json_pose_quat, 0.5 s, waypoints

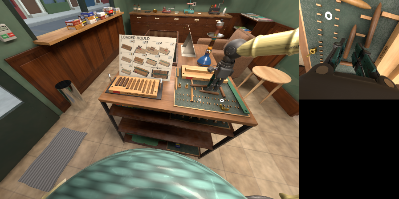R 671 -330 71, 0 0 -100, 99 -15 0, 29. Camera 128 10 493, 66 9 -74, 13 -99 0
{"arm": {"position": [0.671, -0.330, 0.071], "rotation": [0.002, 0.757, 0.654, -0.002], "gripper": 0.029}}

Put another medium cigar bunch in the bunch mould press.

{"arm": {"position": [0.671, -0.330, 0.033], "rotation": [0.005, 0.759, 0.651, -0.003], "gripper": 0.027}}
